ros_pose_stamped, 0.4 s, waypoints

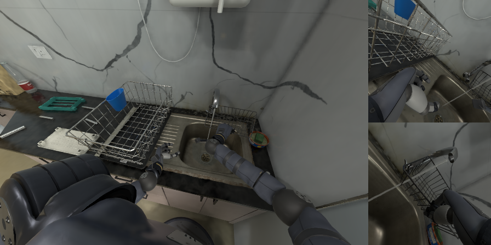R 659 61 267, 60 -33 -73, 80 24 55, 0, tips 13 49 123, 21 46 124, 4 53 125, -12 47 121, -28 50 109. L 408 274 259, 85 -39 -36, -39 -92 7, 35, tips 15 -12 125, 15 -82 126, 6 -44 74, -10 -40 66, -22 -39 60. Base. Head 30 46. Camera 120 41 843, 60 35 -72, 51 -86 0
right_pose: {position: {x: 0.6585, y: 0.0609, z: 0.2667}, orientation: {x: 0.612, y: 0.701, z: 0.076, w: 0.359}}
right_gripper: {position: 0.0000}
right_thumb: {thumb_x: 0.0135, thumb_y: 0.0488, thumb_z: 0.1229}
right_index: {index_x: 0.0208, index_y: 0.0461, index_z: 0.1242}
right_middle: {middle_x: 0.0040, middle_y: 0.0535, middle_z: 0.1251}
right_ring: {ring_x: -0.0118, ring_y: 0.0471, ring_z: 0.1205}
right_little: {little_x: -0.0275, little_y: 0.0500, little_z: 0.1093}
left_pose: {position: {x: 0.4079, y: 0.2742, z: 0.2592}, orientation: {x: 0.812, y: -0.146, z: 0.547, w: 0.142}}
left_gripper: {position: 0.0353}
left_thumb: {thumb_x: 0.0153, thumb_y: -0.0124, thumb_z: 0.1246}
left_index: {index_x: 0.0152, index_y: -0.0816, index_z: 0.1255}
left_middle: {middle_x: 0.0061, middle_y: -0.0437, middle_z: 0.0743}
left_ring: {ring_x: -0.0101, ring_y: -0.0400, ring_z: 0.0661}
left_little: {little_x: -0.0216, little_y: -0.0391, little_z: 0.0600}
base: {forward: 0.0000, left: 0.0000, turn_left: 0.000}
head: {pan: 0.532, tilt: 0.800}

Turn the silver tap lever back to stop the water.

right_pose: {position: {x: 0.6107, y: 0.0441, z: 0.2604}, orientation: {x: 0.639, y: 0.680, z: 0.089, w: 0.348}}
right_thumb: {thumb_x: 0.0160, thumb_y: 0.0584, thumb_z: 0.1191}
right_index: {index_x: 0.0203, index_y: 0.0443, index_z: 0.1233}
right_middle: {middle_x: 0.0042, middle_y: 0.0493, middle_z: 0.1231}
right_ring: {ring_x: -0.0119, ring_y: 0.0453, ring_z: 0.1199}
right_little: {little_x: -0.0283, little_y: 0.0502, little_z: 0.1094}
left_pose: {position: {x: 0.4079, y: 0.2744, z: 0.2594}, orientation: {x: 0.812, y: -0.145, z: 0.548, w: 0.141}}
left_gripper: {position: 0.0350}
left_thumb: {thumb_x: 0.0154, thumb_y: -0.0123, thumb_z: 0.1246}
left_index: {index_x: 0.0154, index_y: -0.0816, index_z: 0.1258}
left_middle: {middle_x: 0.0061, middle_y: -0.0432, middle_z: 0.0743}
left_ring: {ring_x: -0.0102, ring_y: -0.0404, ring_z: 0.0660}
left_little: {little_x: -0.0214, little_y: -0.0394, little_z: 0.0598}
head: {pan: 0.529, tilt: 0.799}
